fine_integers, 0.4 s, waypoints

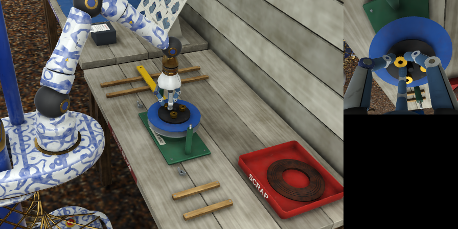R 494 41 134, 0 0 -100, 70 -71 0, 22, tips 0 -20 146, 18 5 146, -13 13 146. Base. Camera -40 -1127 1063, 34 72 -61, 92 -39 6
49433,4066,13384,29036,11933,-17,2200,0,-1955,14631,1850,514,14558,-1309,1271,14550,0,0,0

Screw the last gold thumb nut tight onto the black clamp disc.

49549,4038,13455,31418,252,-39,585,0,-663,14013,-34,706,13908,-514,-610,13739,-23,-4,-2
